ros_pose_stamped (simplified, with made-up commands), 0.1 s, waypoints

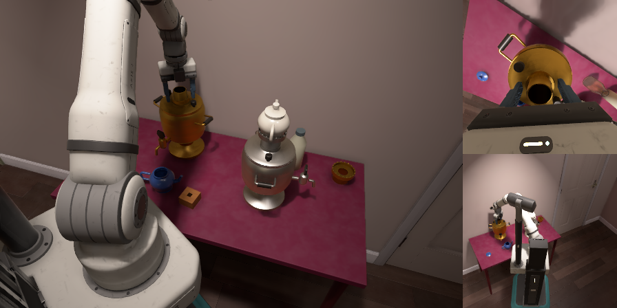R 473 396 236, 0 1 -100, 90 -43 0, 73. Base. Camera 8 -346 785, 50 53 -69, 73 -68 1
pose: {position: {x: 0.4725, y: 0.3958, z: 0.2364}, orientation: {x: -0.845, y: -0.535, z: 0.000, w: 0.003}}
gripper: {position: 0.0727}
base: {forward: 0.0000, left: 0.0000, turn_left: 0.000}

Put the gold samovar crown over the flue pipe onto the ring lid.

pose: {position: {x: 0.4727, y: 0.3959, z: 0.2511}, orientation: {x: -0.845, y: -0.534, z: -0.002, w: 0.000}}
base: {forward: -0.0008, left: 0.0000, turn_left: 0.000}
